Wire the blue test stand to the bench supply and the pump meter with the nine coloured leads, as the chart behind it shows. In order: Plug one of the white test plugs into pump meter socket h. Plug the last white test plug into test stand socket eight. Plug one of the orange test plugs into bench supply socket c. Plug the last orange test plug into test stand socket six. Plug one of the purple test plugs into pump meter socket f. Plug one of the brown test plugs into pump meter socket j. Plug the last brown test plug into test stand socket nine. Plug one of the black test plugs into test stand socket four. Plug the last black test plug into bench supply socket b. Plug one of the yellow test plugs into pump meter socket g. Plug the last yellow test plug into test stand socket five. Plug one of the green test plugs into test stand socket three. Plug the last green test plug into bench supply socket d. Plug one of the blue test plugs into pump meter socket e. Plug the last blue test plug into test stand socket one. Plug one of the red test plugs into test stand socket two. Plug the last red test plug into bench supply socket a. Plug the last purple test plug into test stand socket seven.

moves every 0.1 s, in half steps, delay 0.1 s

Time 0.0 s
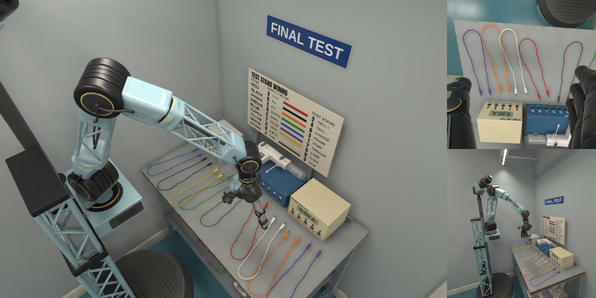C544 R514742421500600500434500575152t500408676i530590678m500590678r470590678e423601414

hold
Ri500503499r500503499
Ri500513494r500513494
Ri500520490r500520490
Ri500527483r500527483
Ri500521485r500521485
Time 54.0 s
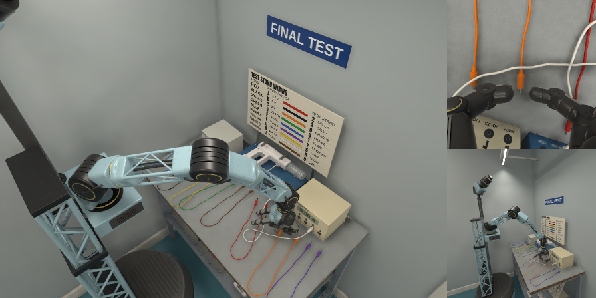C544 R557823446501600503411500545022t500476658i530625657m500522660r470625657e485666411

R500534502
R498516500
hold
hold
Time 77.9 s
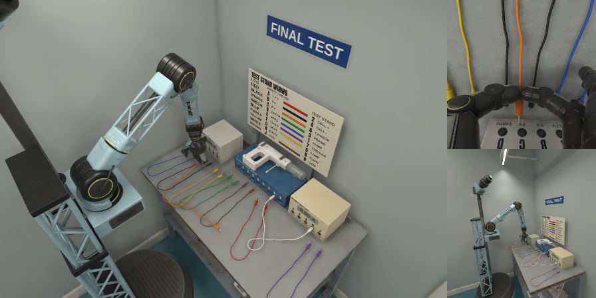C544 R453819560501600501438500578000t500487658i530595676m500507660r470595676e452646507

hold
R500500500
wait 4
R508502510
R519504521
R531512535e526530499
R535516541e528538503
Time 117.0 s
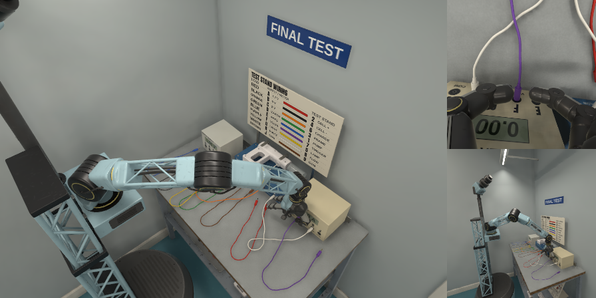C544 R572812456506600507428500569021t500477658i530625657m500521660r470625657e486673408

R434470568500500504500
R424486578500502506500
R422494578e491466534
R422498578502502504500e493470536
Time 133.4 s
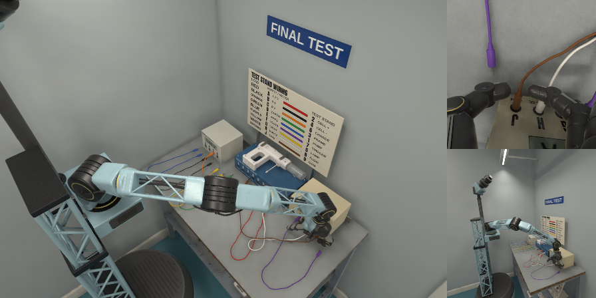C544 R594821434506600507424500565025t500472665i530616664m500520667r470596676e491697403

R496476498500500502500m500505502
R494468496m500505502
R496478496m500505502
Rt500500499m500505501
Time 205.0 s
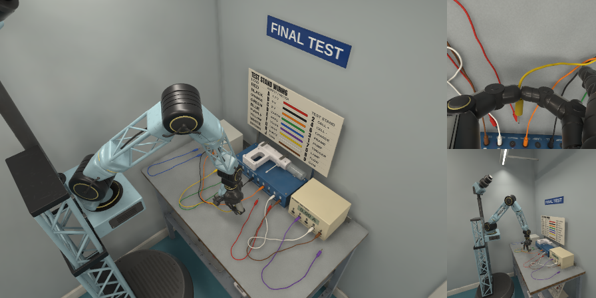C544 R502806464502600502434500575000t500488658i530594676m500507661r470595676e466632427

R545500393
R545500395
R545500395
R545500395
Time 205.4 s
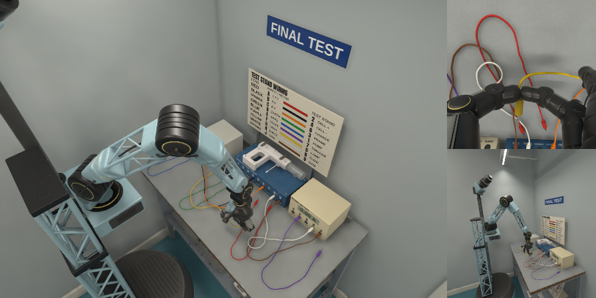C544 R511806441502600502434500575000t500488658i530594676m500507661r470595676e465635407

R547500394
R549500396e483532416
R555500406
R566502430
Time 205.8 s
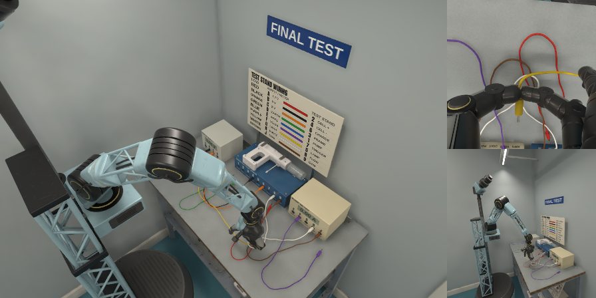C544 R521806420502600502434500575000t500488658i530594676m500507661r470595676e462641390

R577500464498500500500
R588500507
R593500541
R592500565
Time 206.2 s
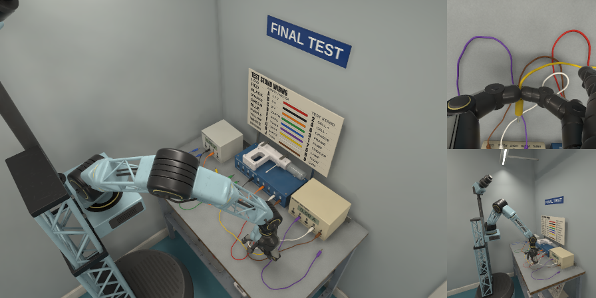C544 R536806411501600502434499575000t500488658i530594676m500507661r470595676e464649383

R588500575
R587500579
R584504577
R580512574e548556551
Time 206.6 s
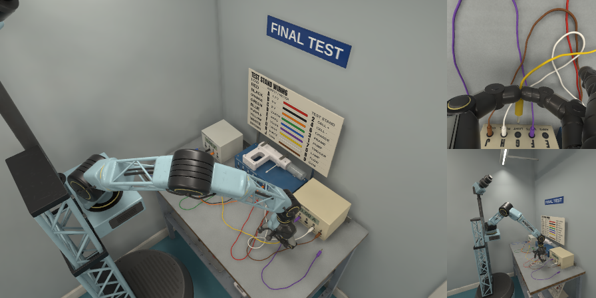C544 R555806425501600502434499575000t500488658i530594676m500507661r470595676e475658393

R568526562
R545544543
R531556527
R527560525
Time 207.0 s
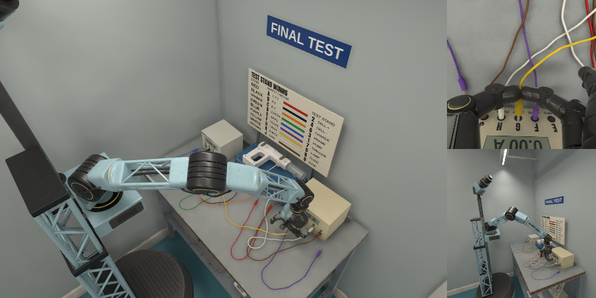C544 R569811438501600502434499575000t500488658i530594676m500507661r470595676e484670402

R531552527
R527536525
R519518517
R508506508
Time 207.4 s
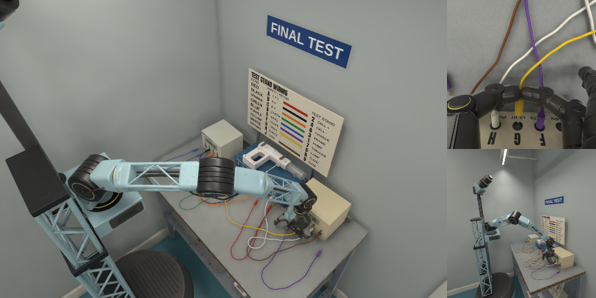C544 R574822443501600502434499575000t500488658i530594676m500507661r470595676e489681407

hold
hold
R500498500
hold
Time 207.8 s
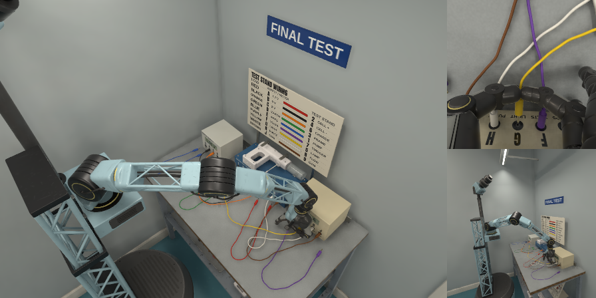C544 R576823444502600502434500575000t500488658i530594676m500507661r470595676e489683408

R502500502500498500500t500507496m500488493r500499500
R506500502500496500500m500489493
R508500504500494500500t500506496m500489494
R510502504498494500500m500490494
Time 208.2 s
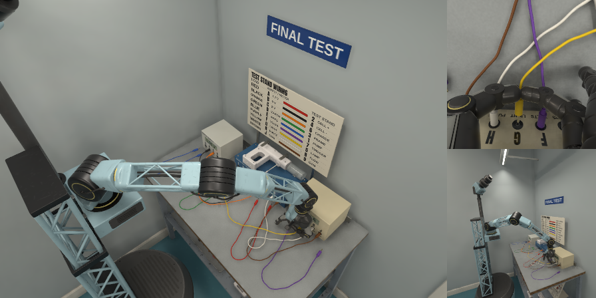C544 R576823445502600502433500574000t500488658i530594676m500507661r470594677e490683409

R510504506
R508506508
R506506506
R506506506
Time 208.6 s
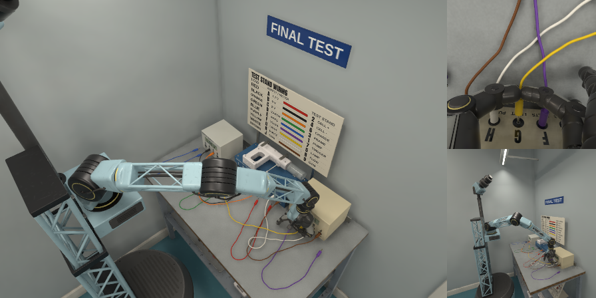C544 R578823445501600501431501572000t500488658i530594676m500507661r470594676e490685410

R506504508
R506502508
R506496508t500505497
R504492508m500491495
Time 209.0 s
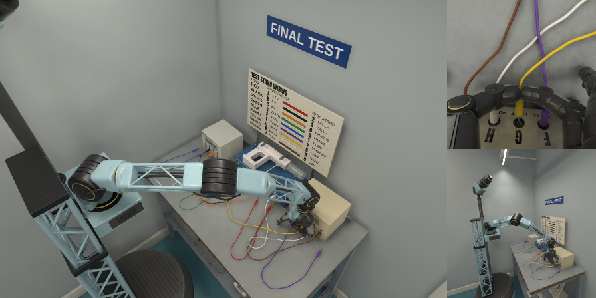C544 R579824446502600501431501573000t500488658i530594676m500507661r470594676e491686411

R504488508
R504486508
R506488508
R504490508
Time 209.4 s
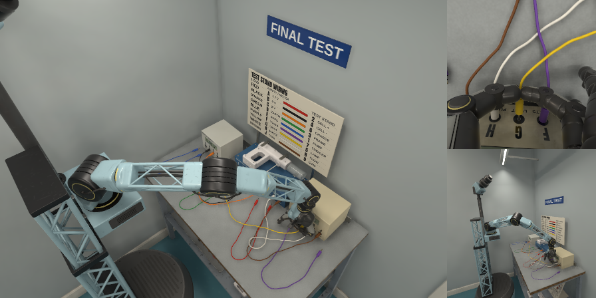C544 R579822446502600501431501573000t500487659i530594676m500507661r470594676e491685411

hold
R502496504
hold
hold
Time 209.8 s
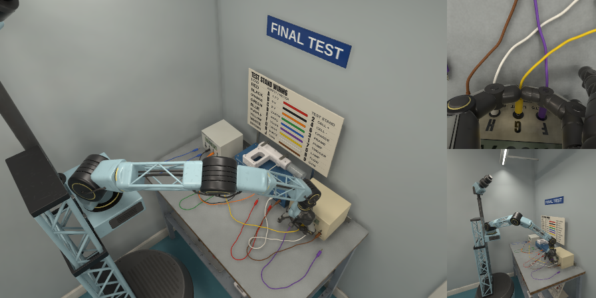C544 R579821447501600501431501573000t500487659i530594676m500507661r470594676e491685412

R500498504502498500500
R502498506504496498500
R506498508504494496500
R508498510504494494500
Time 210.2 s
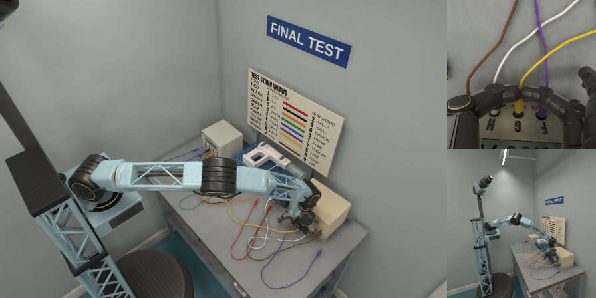C544 R579821447502600502430500572000t500487659i530594676m500507661r470594676e491685411

R508498510506494494500
R510498510506494494500
R512498510506494496500
R512498512
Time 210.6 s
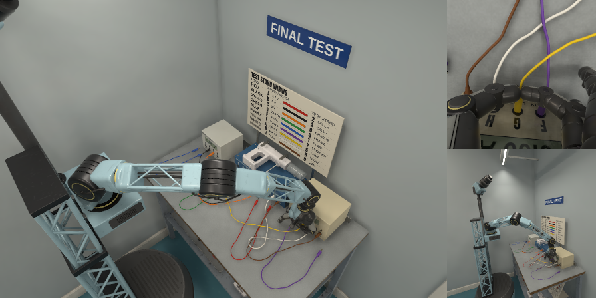C544 R581821448505600505427500569000t500487659i530594676m500507661r470594676e490685409

R512498514502498498500
R500500500500500500500
R498500502
R498500500500500500500
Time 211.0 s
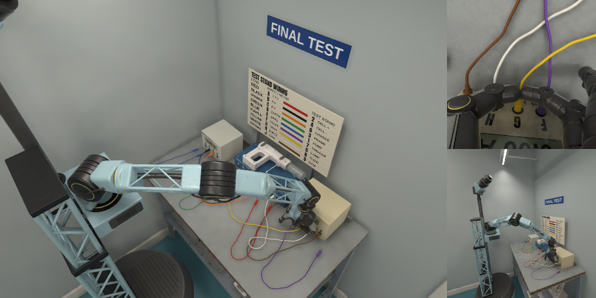C544 R581821448505600506427500568000t500487659i530594676m500508661r470594676e490685408

hold
hold
R500500500t500504497i500504498m500493496r500504498
Ri500507497r500507497
R500498500502498498500t500502497i500510495m500496497r500510495
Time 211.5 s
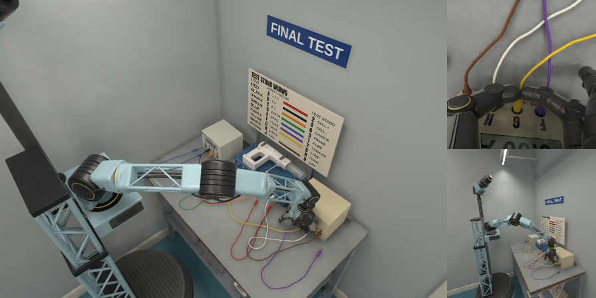C544 R581821448505600506426500568000t500487659i530595676m500508661r470595676e490685408

Rt500497498i500515491m500504498r500516491
Rt500492499i500519487m500511499r500520487
R500500504t500491500i500516489m500513500r500516489
Rt500493500i500511492r500512490
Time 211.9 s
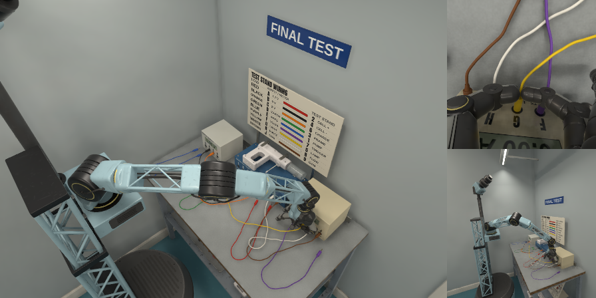C544 R581821448506600507426500567004t500484658i530611667m500511659r470613667e490684407

Ri500507494
Rt500498500m500501500
hold
hold
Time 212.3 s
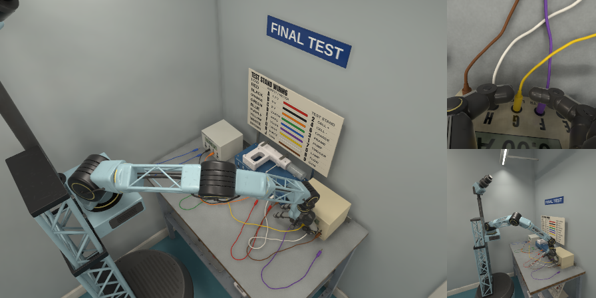C544 R581821449506600507426500567020t500478657i530623658m500521660r470624657e490684407

R498498500
R496490498
R494480494
R496480494
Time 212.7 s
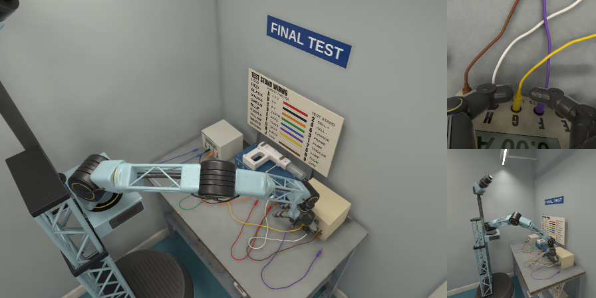C544 R580820448506600507426500567020t500477658i530624657m500521660r470624657e489684407

hold
hold
hold
hold
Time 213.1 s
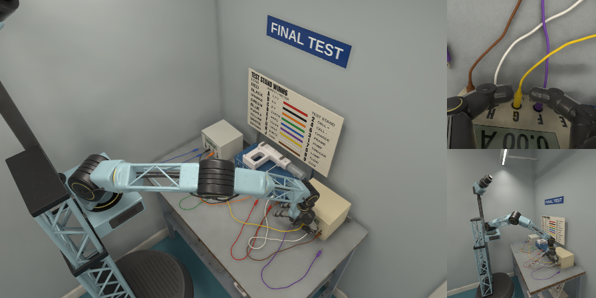C544 R580818448506600507426500567020t500477658i530624657m500521660r470624657e489682406

hold
R500498498
R498498498
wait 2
R500484500
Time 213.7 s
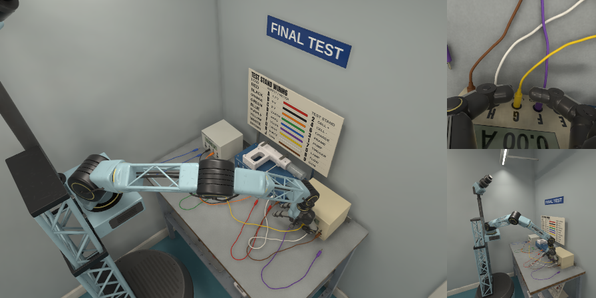C544 R580818448506600507426500567020t500477658i530624657m500521660r470624657e489681406

R496466502500498500500
R482448515500494500500
R465446531500490500500
R444456554500484500500
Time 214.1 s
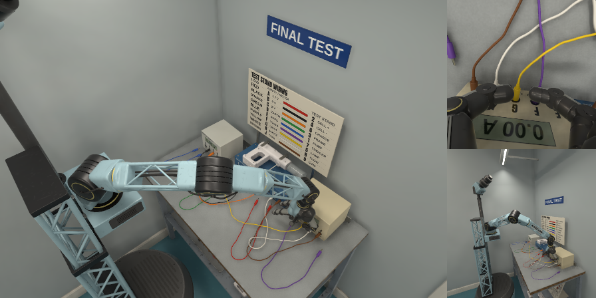C544 R578812448506600507425500566020t500477658i530624657m500521660r470624657e487676406

R424472570500480500500
R414486579498478502500e487452520
R414494579498478502500e489460524
R414500577500478502500
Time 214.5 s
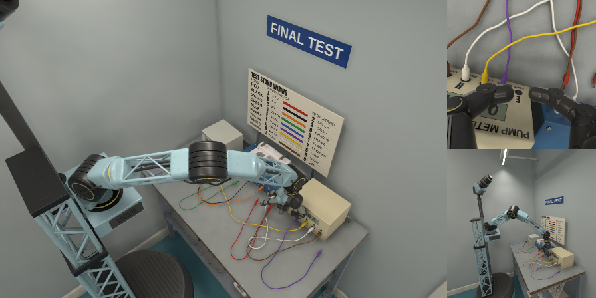C544 R564805461506600507417501556020t500477658i530624657m500520660r470624657e483664409

R414500579500478502500
R414498579498478502500
R414500579498476502500
R414500579500476502500
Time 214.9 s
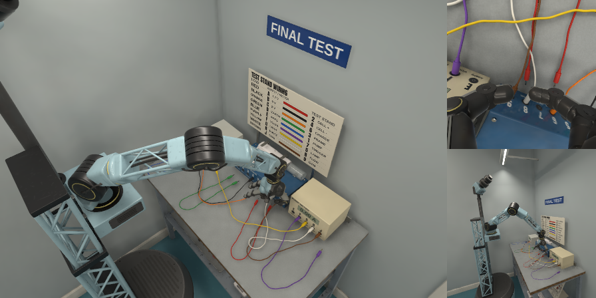C544 R547805477505600507409501542020t500477658i530624657m500520660r470624657e481656417

R414500579500478504500
R416498577498478502500e495480544
R414500579498478502500e496482548
R414500579500478502500
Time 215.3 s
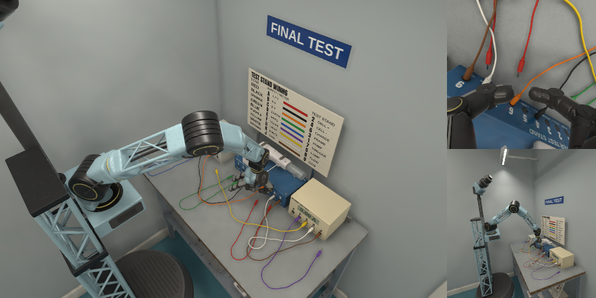C544 R529805493503600506404501526020t500477658i530624657m500520660r470624657e480651427

R414500579498478502500
R414498577498478502500
R412500579498476500500
R414500577500478500500
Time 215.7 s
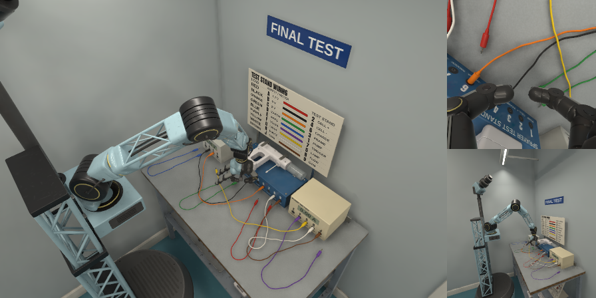C544 R511805509501600505401501511020t500477658i530624657m500520660r470624657e478647439

R414500579500478502500e490494560
R414498579498478502500e492498560
R416500577498478500500e490500564
R424500568498480500500e488498560
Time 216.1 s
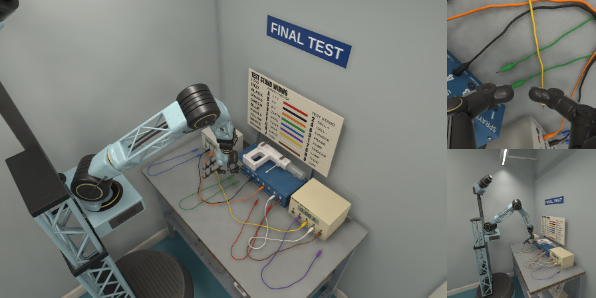C544 R494805526500600505400501494020t500477658i530624657m500520660r470624657e476645453

R436502558500482500500
R457500541500488500500
R473500525500492502500
R486500510
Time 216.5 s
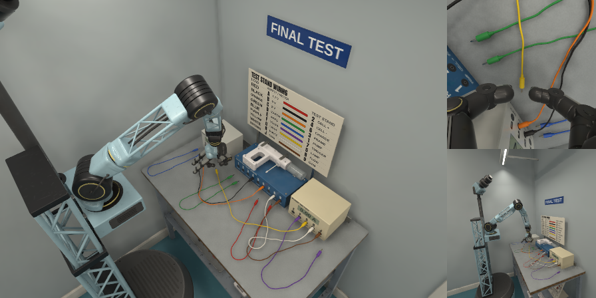C544 R480805538500600504402501482020t500477658i530624657m500520660r470624657e473644465

hold
hold
hold
hold
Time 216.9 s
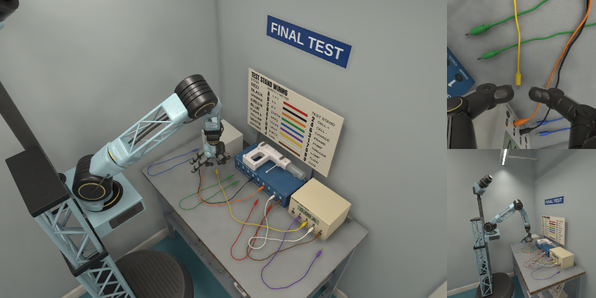C544 R478805539499600504402500481020t500477658i530624657m500520660r470624657e473645465

hold
R502500500
hold
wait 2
R500514502
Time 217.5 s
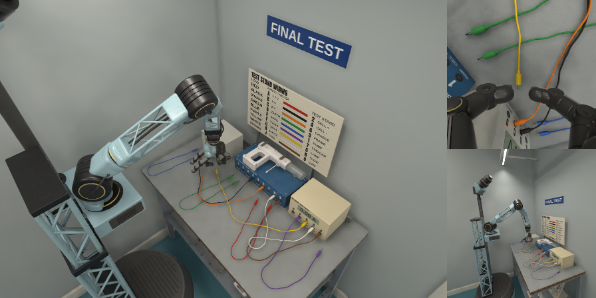C544 R479806539499600504402500481020t500477658i530624657m500520660r470624657e473645465

R502532504
R504558506500498500500
R506574506
R504580504500498500500
